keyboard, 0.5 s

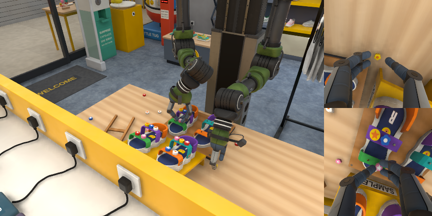R 57 611 795, 0 100 0, 99 0 -12, 8, tips 0 -13 145, 12 12 146, -12 11 147. L 178 658 596, 0 100 0, -46 0 -89, 32, tips 0 25 146, 12 -24 147, -12 -24 147. Base. Camera 691, -2 57 82, 100 3 0

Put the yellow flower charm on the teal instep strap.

R> a1 f1 x8 L> a2
